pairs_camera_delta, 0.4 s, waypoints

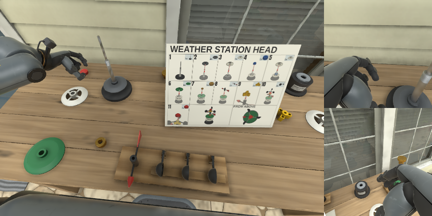R 581 -82 268, -42 17 89, 76 -47 45, 96, tips 17 -13 122, 29 106 123, 6 107 125, -18 107 121. L -304 -145 601, 55 41 73, 29 72 -63, 29, tips 18 -15 108, 27 -78 109, 6 -44 75, -13 -40 66. Base. Head 5 54. Camera 1292, 0 -58 -81

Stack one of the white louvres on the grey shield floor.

R: position x=+0 y=+0 z=+0 rotation rx=+0.2 ry=+0.6 rz=-0.3 thumb thumb_x=+0 thumb_y=+0 thumb_z=+0 index index_x=+0 index_y=+0 index_z=+0 middle middle_x=+0 middle_y=+0 middle_z=+0 ring ring_x=+0 ring_y=+0 ring_z=+0 | L: position x=-71 y=+6 z=-11 rotation rx=+0.1 ry=-7.6 rz=-9.8 grip=+1 thumb thumb_x=+0 thumb_y=+1 thumb_z=+0 index index_x=+1 index_y=-1 index_z=+0 middle middle_x=+0 middle_y=+0 middle_z=+0 ring ring_x=+0 ring_y=+0 ring_z=+0 | base forward=+0 left=+0 turn_left=+0.0
